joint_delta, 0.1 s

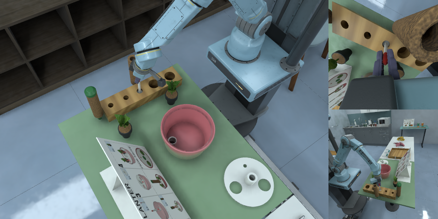R joints -7 34 -14 105 -17 37 47, 588 -60 132, 15 -21 -97, -81 -59 0, 9. Torso joints 510. Camera 882 530 1011, -30 -41 -86, -83 56 2

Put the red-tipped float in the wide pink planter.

R500494500498498509496498
